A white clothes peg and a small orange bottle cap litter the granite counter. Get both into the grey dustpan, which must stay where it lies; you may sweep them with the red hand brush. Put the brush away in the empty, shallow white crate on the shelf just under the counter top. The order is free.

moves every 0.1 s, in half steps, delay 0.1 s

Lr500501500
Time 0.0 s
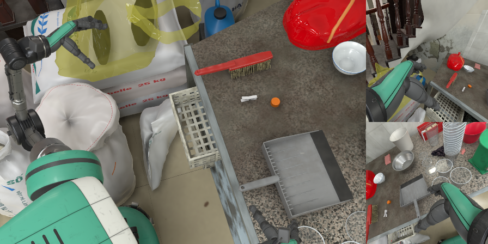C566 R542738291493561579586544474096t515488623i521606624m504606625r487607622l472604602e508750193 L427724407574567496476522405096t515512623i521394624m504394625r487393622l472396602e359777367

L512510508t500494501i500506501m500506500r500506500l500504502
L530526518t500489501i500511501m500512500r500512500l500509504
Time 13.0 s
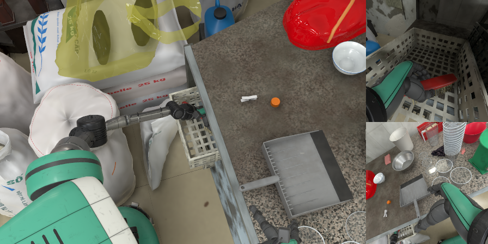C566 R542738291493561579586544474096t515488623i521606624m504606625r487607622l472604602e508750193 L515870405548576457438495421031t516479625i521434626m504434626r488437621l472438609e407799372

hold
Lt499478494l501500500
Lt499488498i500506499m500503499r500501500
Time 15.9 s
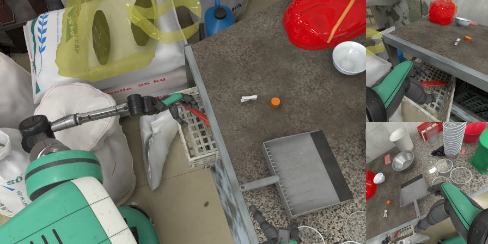C566 R542738291492561579586544474096t515488623i521606624m504606625r487607622l472604602e508750193 L488818395563573472460499408060t515491625i521415625m504416626r487416622l473413610e366791361

L513420465498464490500e534554465
L518422470498464490500e547546482
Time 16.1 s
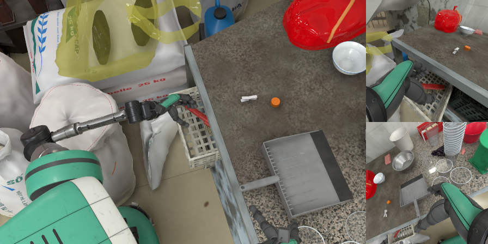C566 R542738291493561579586544474096t515488623i521606624m504606625r487607622l472604602e508750193 L489810391568570480472500404060t515491625i521415625m504416626r487416622l473413610e368796357

L523426473498464490500e563542498
L524432477498466492500
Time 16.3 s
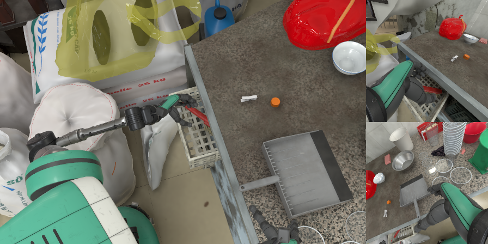C566 R542738291493561579586544474096t515488623i521606624m504606625r487607622l472604602e508750193 L491802389573568489484501401060t515491625i521415625m504416626r487416622l473413610e374801356

L520442480498472492500
L515458485499480494500
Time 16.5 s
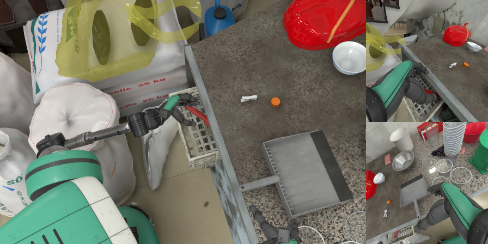C566 R542738291493561579586544474096t515488623i521606624m504606625r487607622l472604602e508750193 L493795387575566497496500400060t515491625i521416625m504416626r487416622l473413610e381804357

L507480493
L502494498
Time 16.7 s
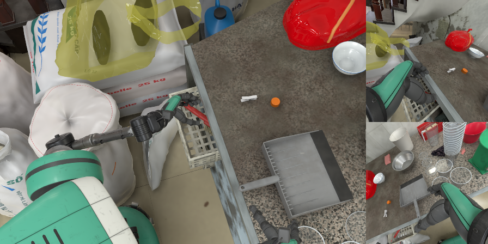C566 R542738291493561579586544474096t515488623i521606624m504606625r487607622l472604602e508750193 L495791385577564502502500400060t515491625i521416625m504416626r487416622l473413610e385805358

hold
hold
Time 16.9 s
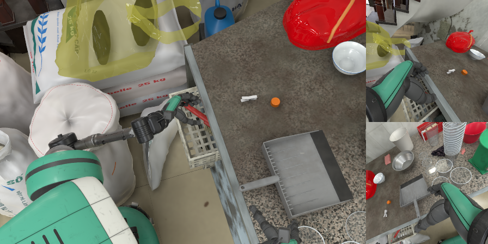C566 R542738291493561579586544474096t515488623i521606624m504606625r487607622l472604602e508750193 L495791385577564502502500400060t515491625i521416625m504416626r487416622l473413610e385805358

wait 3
L500502498
hold
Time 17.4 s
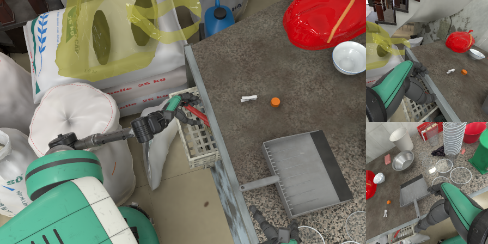C566 R542738291493561579586544474096t515488623i521606624m504606625r487607622l472604602e508750193 L495791385577564502502500400060t515491625i521416625m504416626r487416622l473413610e385805358

hold
hold
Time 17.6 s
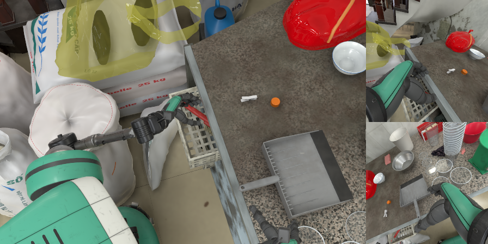C566 R542738291493561579586544474096t515488623i521606624m504606625r487607622l472604602e508750193 L495791385577564502502500400060t515491625i521415625m504416626r487416622l473413610e385805358

Lt500501500i500499500m500501499
Lt500505500i498494501m500512496r500506499l500501500
Lt500513500i496488501m500530481r501527488l502518499
Lt500518499i495482499m501537462r502540469l505538486
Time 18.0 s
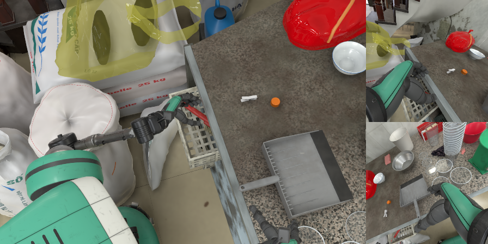C566 R542738291493561579586544474096t515488623i521606624m504606625r487607622l472604602e508750193 L495791385577564502502500400061t515493625i520412626m504423623r487419621l473415610e385805358

Lt500517498i496487498m502528458r502536455l507546462
Li497492497r502518457l504528453
